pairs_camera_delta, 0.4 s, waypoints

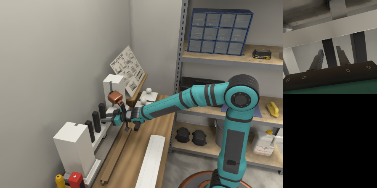R -226 147 1159, -93 10 35, -25 53 -81, 39. Base. Camera 1637, -1 -84 -54

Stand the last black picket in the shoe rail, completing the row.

position x=+45 y=+2 z=-4 rotation rx=+7.8 ry=+3.7 rz=-5.9 | base forward=+0 left=+0 turn_left=+0.0
